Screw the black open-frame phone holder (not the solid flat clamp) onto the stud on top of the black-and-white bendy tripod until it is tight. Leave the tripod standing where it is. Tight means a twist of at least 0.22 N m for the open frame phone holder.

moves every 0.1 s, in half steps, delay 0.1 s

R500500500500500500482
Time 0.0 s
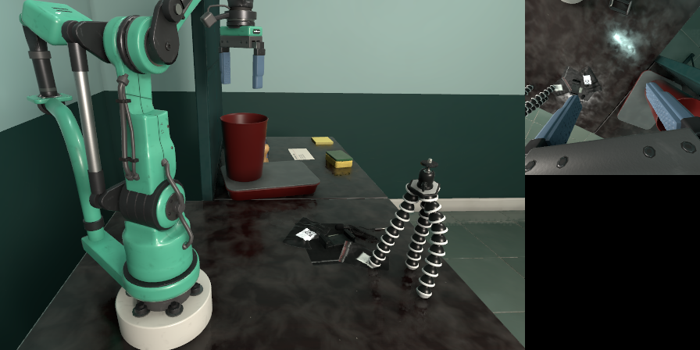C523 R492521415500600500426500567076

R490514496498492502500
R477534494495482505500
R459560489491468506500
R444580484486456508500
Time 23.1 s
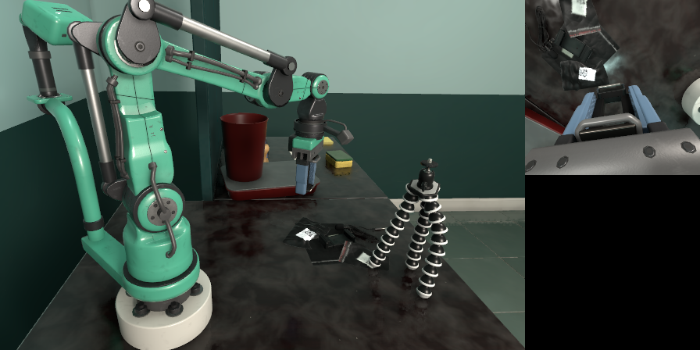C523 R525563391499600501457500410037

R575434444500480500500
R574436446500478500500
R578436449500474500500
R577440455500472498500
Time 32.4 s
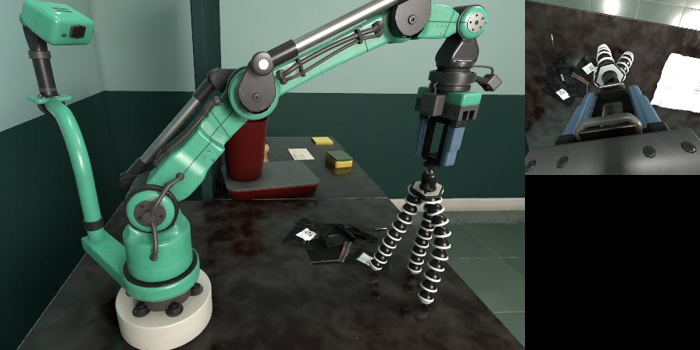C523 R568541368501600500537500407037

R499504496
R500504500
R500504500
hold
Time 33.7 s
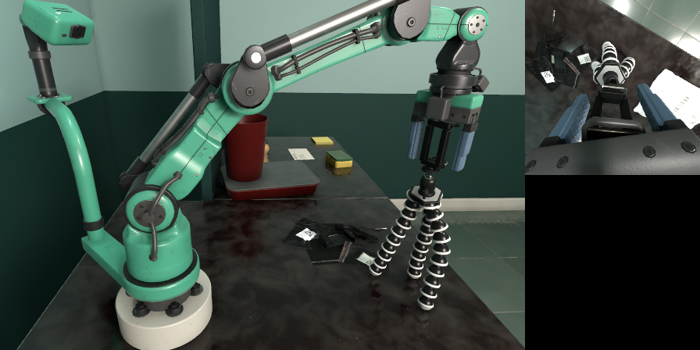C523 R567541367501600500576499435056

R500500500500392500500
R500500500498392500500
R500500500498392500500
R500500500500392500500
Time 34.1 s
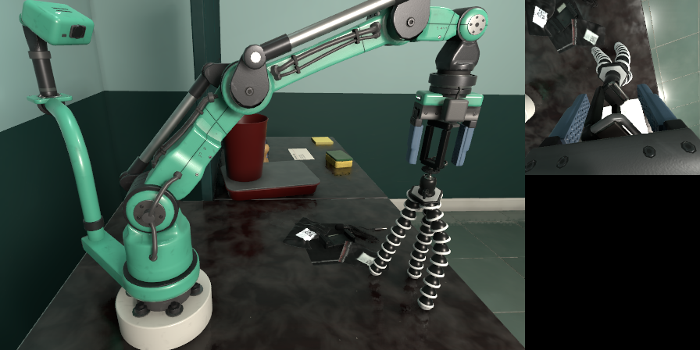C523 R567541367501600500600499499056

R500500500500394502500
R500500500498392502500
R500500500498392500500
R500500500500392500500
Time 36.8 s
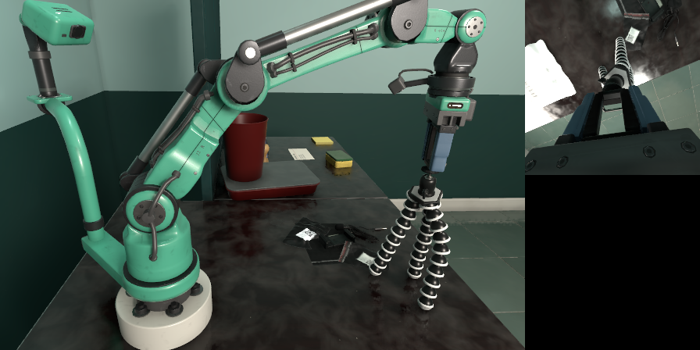C523 R567542367501600500531500595037

R500504500500610500500
R500504500500608500500
R500502500500610500500
R500502500500608500500
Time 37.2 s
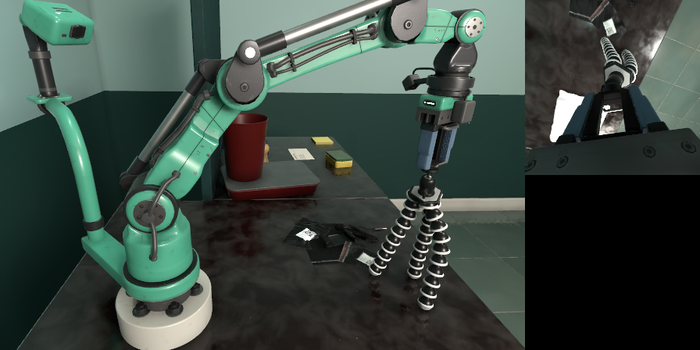C523 R567542367501600500589499545037

R500504500500608500500
R500504500500610500500
R500504500500608500500
R500504500500608500500
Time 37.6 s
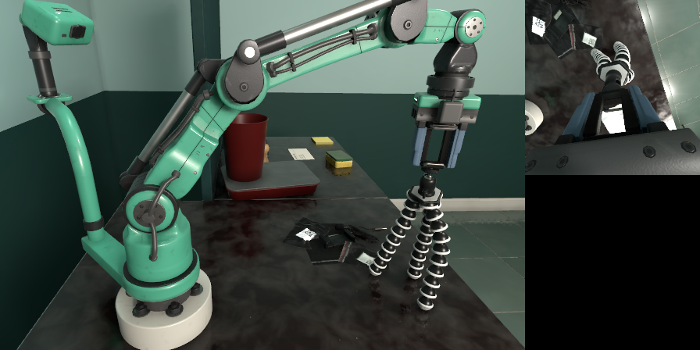C523 R567542367501600500595499469037

R500504500500610500500
R500504500500602502500
R500504500500566502500
R500504500500526502500
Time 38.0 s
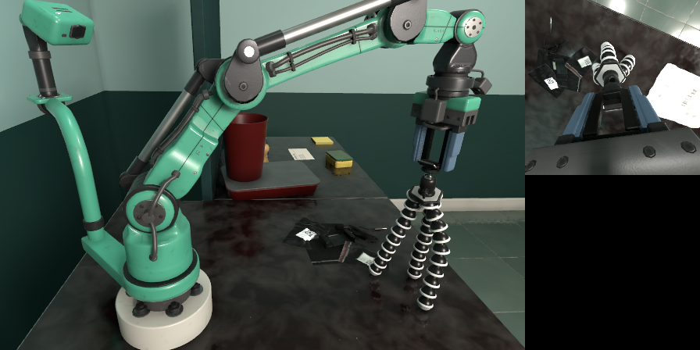C523 R567542367501600500547499412037

hold
hold
R500500500500500500519
R500498500
R500498500
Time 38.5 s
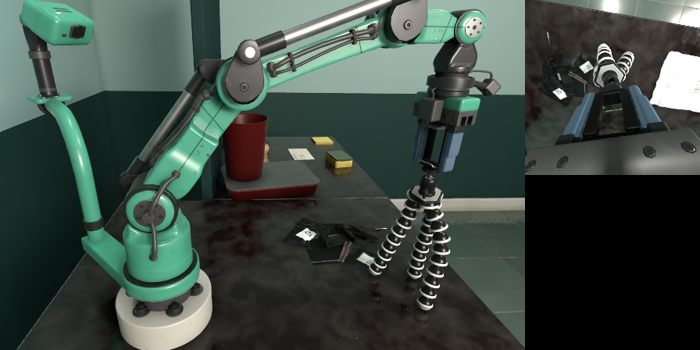C523 R567542367502600500536500407037

R500498500500492500500
R500498500500456500500
R500500500498418500500
R500500500498398500500
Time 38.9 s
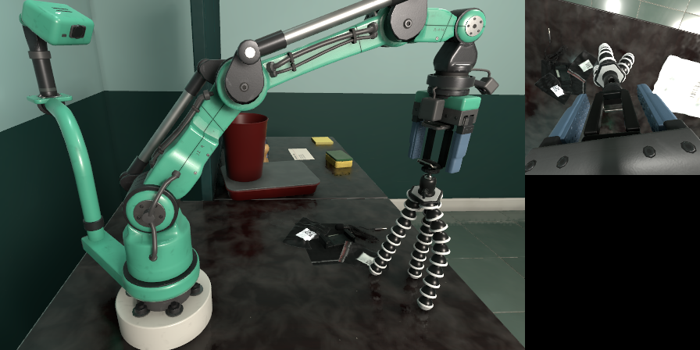C523 R567542367502600500549500413056

R500500500498394502500
R500500498498394502500
R500500500498394500500
R500500500498392500500
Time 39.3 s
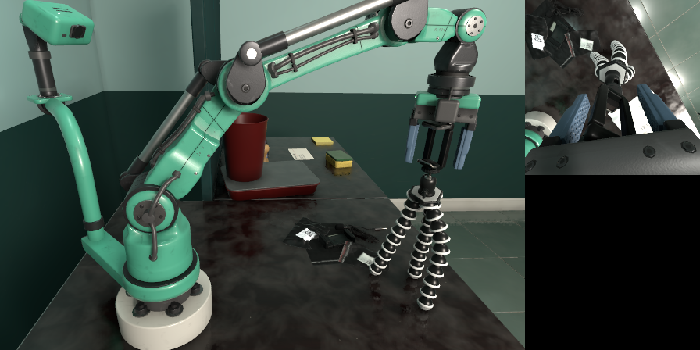C523 R567542367501600500595499470056

R500500500498390500500
R500500500500392502500
R500500500500392502500
R500500500498394500500
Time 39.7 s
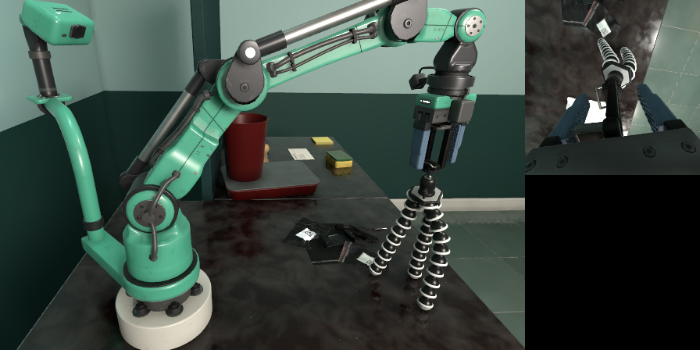C523 R567542367501600500584499555056

R500500500498392500500
R500500500498390500500
R500500500498392500500
R500500500498392500500
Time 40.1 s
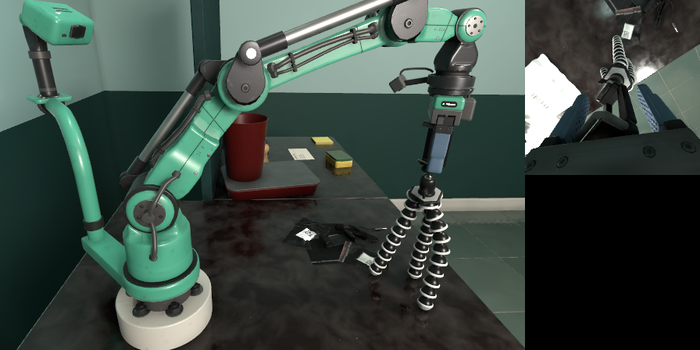C523 R567542367502600500521500598056

R500500500498398502500
R500500500500434502500
hold
hold
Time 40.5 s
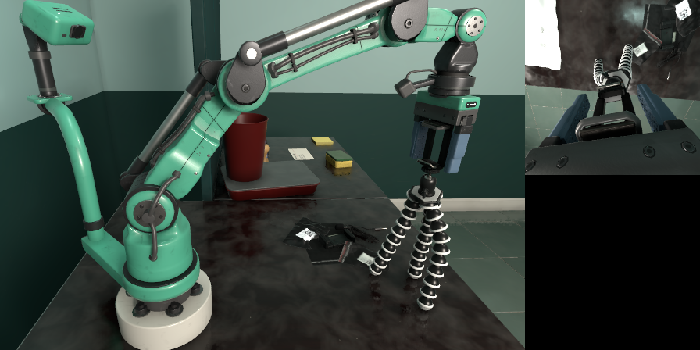C523 R567542367501600500465500594056

hold
R500500500500500500460
R498502500500500500460
R498502502500500500460
hold
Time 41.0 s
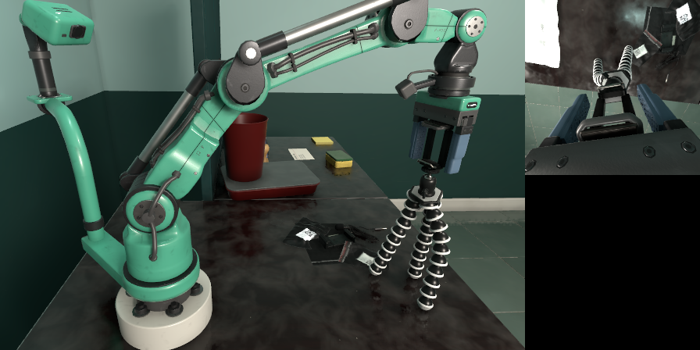C523 R567542367501600500464500593038

R500500500500500500462
hold
R500502500
R500504500
R500504500500524500500
R500504500500566500500
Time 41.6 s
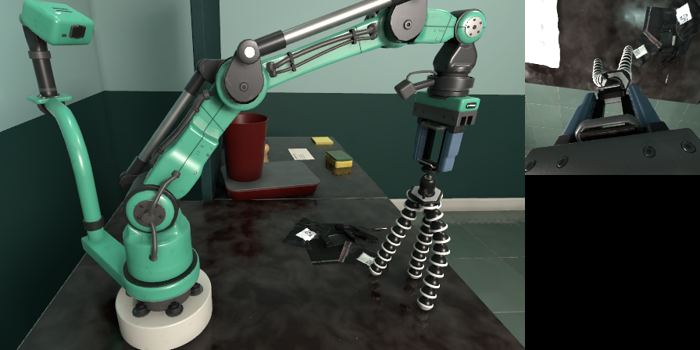C523 R567542367501600500465500594037

R500504500500596500500
R502504500502606500500
R502504500502608500500
R500506500500608500500
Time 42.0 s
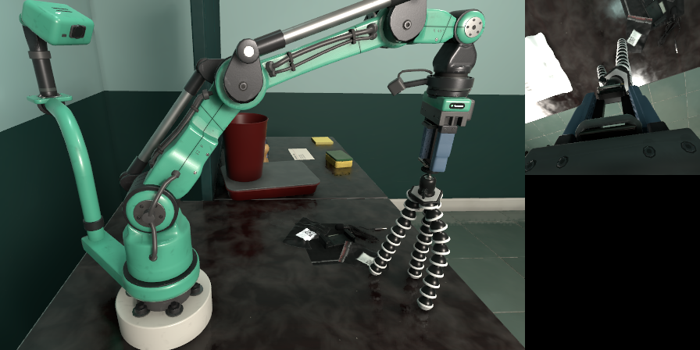C523 R567542367501600500530499595037

R500504500500610500500
R500504500500608500500
R500504500500610500500
R500504498502610500500
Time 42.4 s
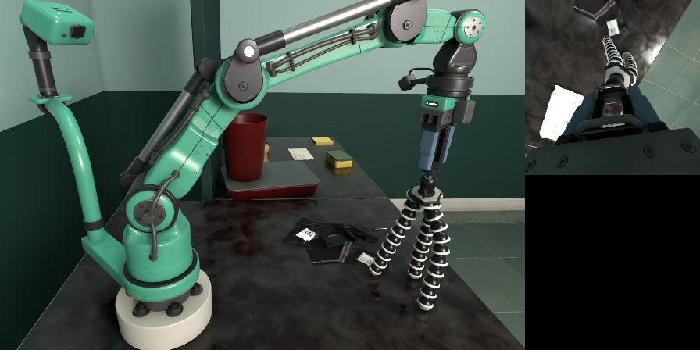C523 R567542367501600500584499554037

R500504498502610500500
R500504500500610500500
R500504500500608502500
R500504500502610502500
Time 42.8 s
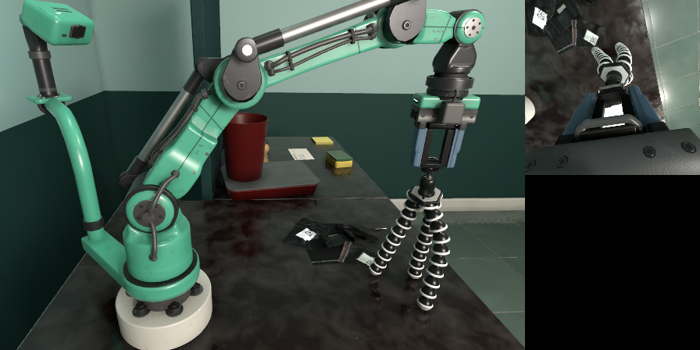C523 R567542367502600500595498469037

R500504500502610500500
R500504500502610502500
R500504500502586502500
R500504500500544502500
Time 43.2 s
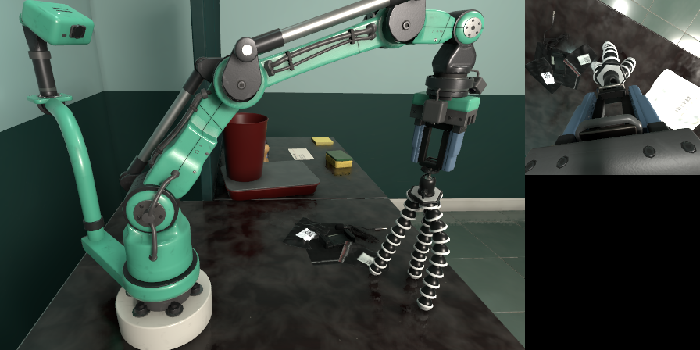C523 R567542367502600500554499416037

R500504500500514502500
hold
hold
R500502500500500500519
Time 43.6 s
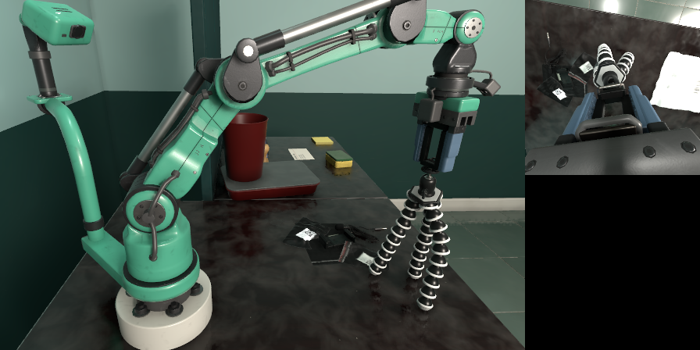C523 R567542367502600500537500407037

R500500500
R500498500
R500498500500494500500
R500500500500456500500
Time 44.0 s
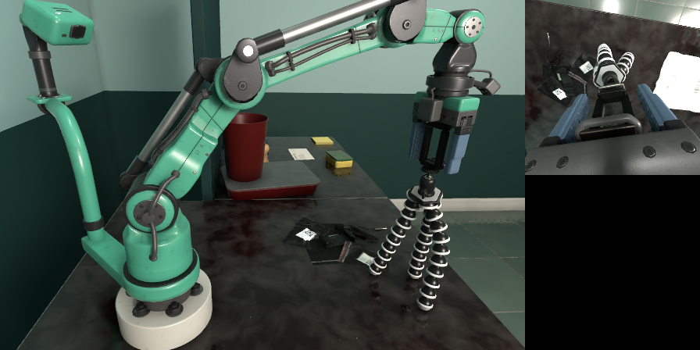C523 R567542367502600500537499407056

R500500500498416500500
R500500500498396502500
R500500500498394502500
R500500500498392500500
